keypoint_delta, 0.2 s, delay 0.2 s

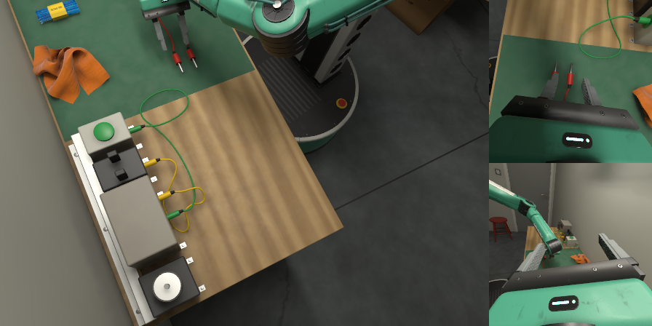R -210 488 925, 10 8 -99, -92 -38 -12, 110. L -84 843 585, 23 80 -56, -93 1 -38, 48. Base. Camera 1706, 10 95 30, 99 -11 0

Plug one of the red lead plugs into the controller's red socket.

R500500499 L497502509504499498503500502 B500500500
